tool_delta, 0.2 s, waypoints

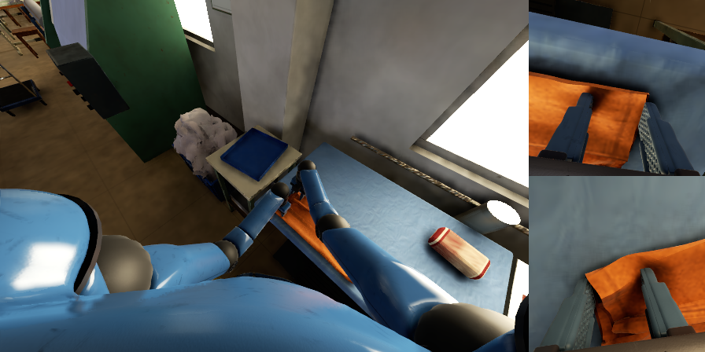R 181 846 470, -3 100 -3, 72 0 -69, 46. L 78 845 375, 6 100 7, -72 0 69, 46. Base. Head 10 55. Camera 1682, 0 82 57, 100 0 0

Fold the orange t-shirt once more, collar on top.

R500501502500500500501 L501499502500500500500 B500500500
